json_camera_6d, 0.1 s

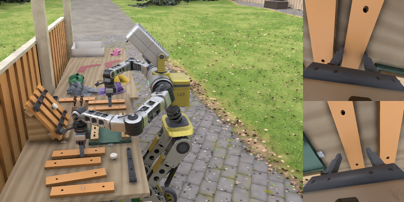R -287 13 2041, -1 93 37, -13 -37 92, 75. L -352 258 1508, -1 93 36, -16 -36 92, 55. Base. Camera 818, 1 -93 -37
{"right": {"position": [-0.287, 0.013, 2.041], "rotation": [-0.991, 0.037, -0.126, -0.131, -0.368, 0.920], "gripper": 0.075}, "left": {"position": [-0.352, 0.258, 1.508], "rotation": [-0.987, 0.047, -0.153, -0.160, -0.362, 0.919], "gripper": 0.055}, "base": [0.000, 0.000, 0.000]}

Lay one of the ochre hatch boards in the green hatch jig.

{"right": {"position": [-0.287, 0.013, 2.041], "rotation": [-0.991, 0.037, -0.126, -0.131, -0.368, 0.920], "gripper": 0.075}, "left": {"position": [-0.335, 0.235, 1.512], "rotation": [-0.987, 0.045, -0.155, -0.160, -0.362, 0.918], "gripper": 0.045}, "base": [0.000, 0.000, 0.000]}
